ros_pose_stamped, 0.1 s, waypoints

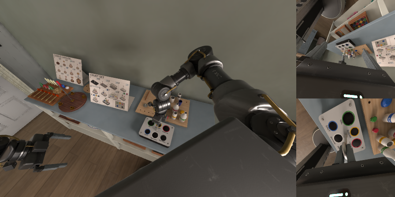R 373 -241 185, 0 0 -100, 52 -85 0, 9. L 389 250 319, -7 -57 -82, 99 -13 0, 110. Base. Camera 119 -33 817, 58 -29 -76, -45 -89 0
right_pose: {position: {x: 0.3732, y: -0.2411, z: 0.1845}, orientation: {x: -0.962, y: -0.273, z: 0.000, w: 0.001}}
right_gripper: {position: 0.0095}
left_pose: {position: {x: 0.3885, y: 0.2501, z: 0.3191}, orientation: {x: 0.717, y: 0.628, z: -0.226, w: 0.201}}
left_gripper: {position: 0.1100}
base: {forward: 0.0000, left: 0.0000, turn_left: 0.000}

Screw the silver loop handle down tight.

right_pose: {position: {x: 0.3746, y: -0.2429, z: 0.1826}, orientation: {x: -0.964, y: -0.266, z: 0.000, w: 0.001}}
right_gripper: {position: 0.0076}
left_pose: {position: {x: 0.3881, y: 0.2492, z: 0.3193}, orientation: {x: 0.718, y: 0.627, z: -0.226, w: 0.200}}
base: {forward: 0.0000, left: 0.0000, turn_left: -0.001}
